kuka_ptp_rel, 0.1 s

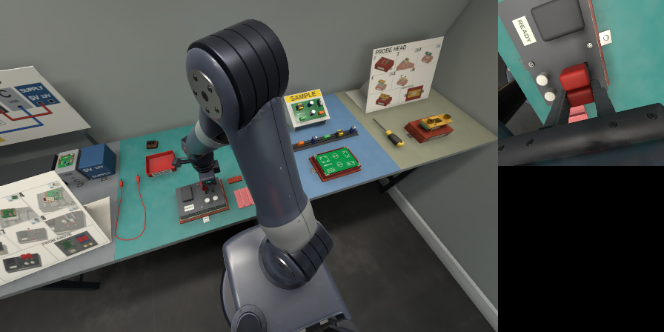R joints -28 33 109 0 38 117, 379 167 88, 0 0 -100, 100 0 0, 34. Torso joints 540. Base. Head -17 57. Camera 8 133 732, 52 -16 -84, -30 -95 0

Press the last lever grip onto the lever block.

PTP_REL {A1 0.04, A2 0.27, A3 0.05, A4 0.00, A5 -0.32, A6 -0.05}
GRIP(0.0)
